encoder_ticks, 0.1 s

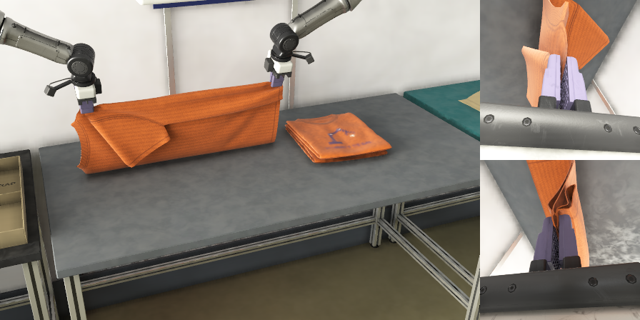R joints -31 72 -63 136 -26 -61 4, 58 -312 1058, 31 1 -95, -95 -1 -31, 4. L joints -7 74 -92 136 -29 -66 15, 47 313 1058, 31 0 -95, 95 2 31, 5. Torso joints 675. Base. Camera -1640 406 1718, 84 -29 -46, -33 -94 -1
1700,2873,1331,3596,1749,1357,2094,4,1970,2889,1004,3595,1715,1302,2215,5,675,0,0,2048

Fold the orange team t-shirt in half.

1701,2868,1331,3589,1747,1359,2094,0,1970,2884,1005,3588,1714,1303,2216,0,675,0,0,2048
